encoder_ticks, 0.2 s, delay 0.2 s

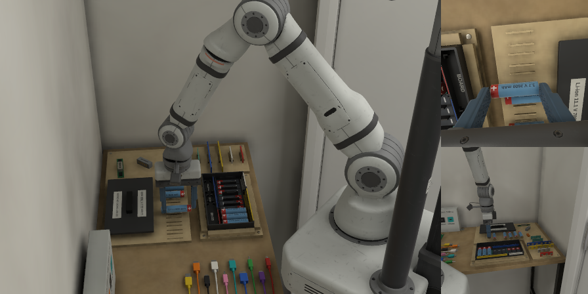R joints -18 36 118 0 26 -115, 501 146 51, 1 0 -100, 73 69 1, 64. Torso joints 526. Base. Camera -361 1096 1102, 50 -65 -56, -79 -61 0
1840,2457,3390,2049,2341,738,64,526,0,0,2048

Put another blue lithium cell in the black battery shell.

1929,2373,3535,2049,2281,648,54,526,0,0,2048
